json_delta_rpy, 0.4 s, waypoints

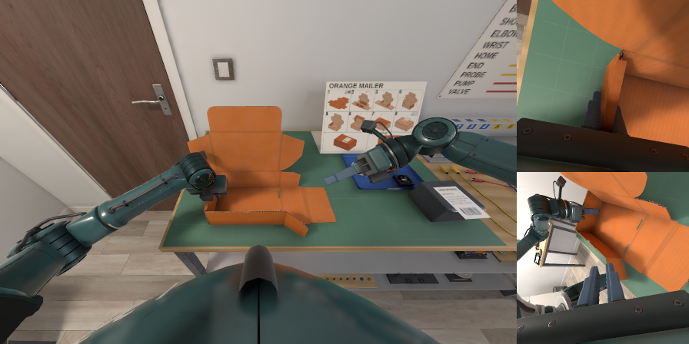R 401 -180 1034, -1 79 -61, 61 -48 -63, 12. L 479 152 872, 34 1 -94, 1 -100 -1, 9. Base. Head 0 45. Camera 108 -1 1355, 71 0 -70, 0 -100 0

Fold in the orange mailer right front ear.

{"right": {"position": {"x": -70.0, "y": 9.9, "z": -70.0}, "rotation": {"roll": -10.0, "pitch": 20.6, "yaw": -20.6}}, "left": {"position": {"x": 0.1, "y": 0.0, "z": -11.9}, "rotation": {"roll": -0.1, "pitch": 0.3, "yaw": 0.0}, "grip": 0.00}, "base": {"forward": -0.2, "left": -0.4, "turn_left": 0.0}}
